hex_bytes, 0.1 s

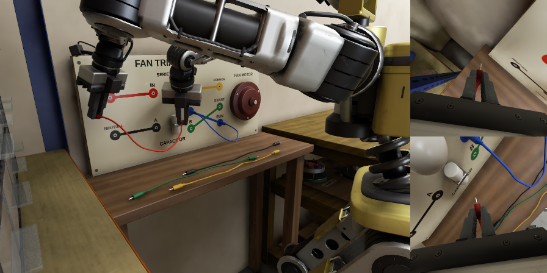R -77 173 793, -7 90 42, 99 10 -4, 10. L -288 117 657, -40 91 14, 43 5 90, 11. Base. Camera 329, -1 28 96, 100 3 0

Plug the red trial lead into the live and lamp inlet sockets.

8407B37938767EB743FFF8118497C67D0806896FFF800800800
